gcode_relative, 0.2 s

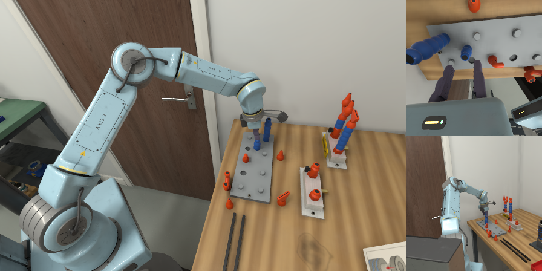R 675 -43 102, 12 -13 -98, -69 -73 1, 39. Camera 263 -406 633, 35 64 -69, 81 -57 -12

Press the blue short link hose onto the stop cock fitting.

G91 G1 X0.0 Y0.1 Z0.0
